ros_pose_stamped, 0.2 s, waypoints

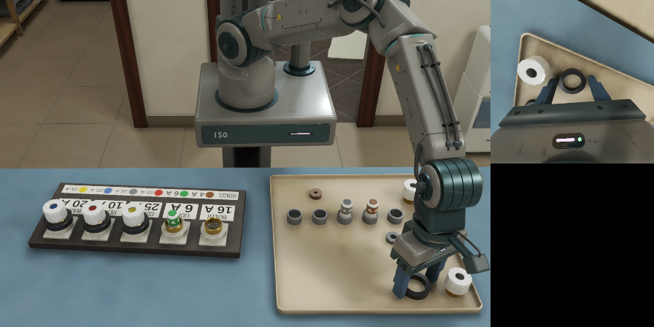R 636 282 19, 1 0 -100, 44 -90 1, 64. Base. Camera 1145 -11 710, -77 0 -64, 1 100 -1
pose: {position: {x: 0.6365, y: 0.2818, z: 0.0190}, orientation: {x: 0.974, y: 0.228, z: 0.006, w: 0.003}}
gripper: {position: 0.0636}
base: {forward: 0.0000, left: 0.0000, turn_left: 0.000}

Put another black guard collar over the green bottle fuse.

pose: {position: {x: 0.6366, y: 0.2819, z: 0.0194}, orientation: {x: 0.974, y: 0.228, z: 0.006, w: 0.003}}
gripper: {position: 0.0272}
